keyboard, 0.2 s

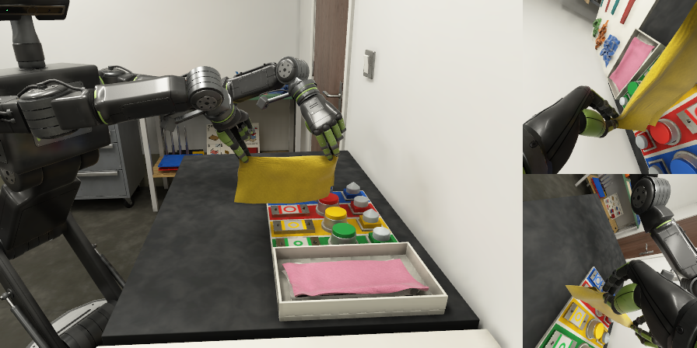R -46 298 819, 45 89 6, -12 -1 99, 0, tips 15 41 122, 23 55 124, 6 55 124, -10 43 56, -22 42 51. L 164 299 843, 46 88 6, -12 -1 99, 0, tips 16 -38 125, 24 -51 126, 6 -50 125, -10 -43 56, -22 -42 51. Base. Camera 494, -1 38 92, 100 2 0

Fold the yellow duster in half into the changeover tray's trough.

B 37 -39 -0.6
